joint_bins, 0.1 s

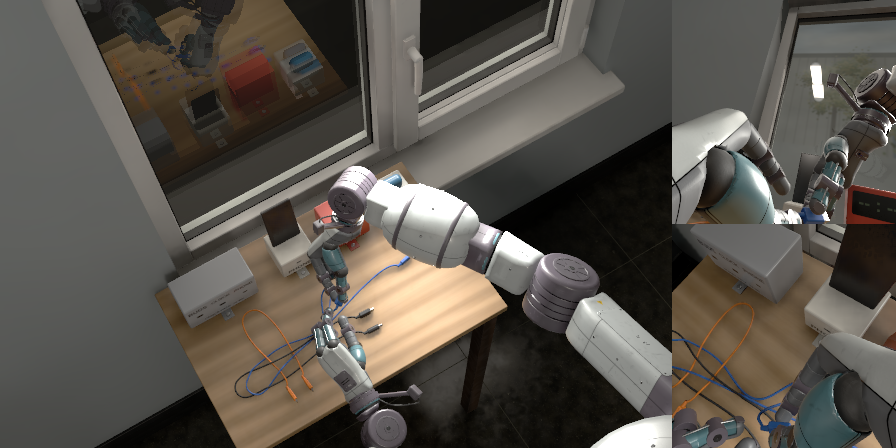R joints 100 4 -60 43 78 -90 27, 842 99 77, -72 20 -66, 69 31 -66, 0, tips 22 45 153, 24 70 155, 9 55 82. L joints 46 35 -44 106 -68 -46 139, 793 134 80, 88 -37 -28, -45 -52 -72, 8, tips 22 -38 153, 24 -78 155, 8 -55 93. Torso joints 398. Base. Camera 81 417 1946, 43 -19 -88, -51 -86 -7

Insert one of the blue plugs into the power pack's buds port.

128 128 128 128 128 128 128 0 128 128 128 128 128 128 128 128 128 128 125 128 127 130 125 124 19 128 128 128 128 128 128 128 128 128 128 128 128 128
